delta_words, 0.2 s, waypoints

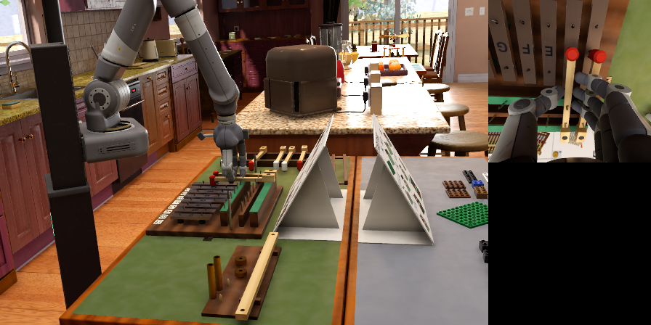R -70 538 1752, 3 100 6, 18 -6 98, 15, tips 0 -22 176, 30 17 178, 0 16 178, -30 15 179. Base. Camera 627, -2 27 96, 100 6 0

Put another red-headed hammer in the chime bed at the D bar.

R up 1 open 1t500501500i500501500m500501500r500503500 B500500500
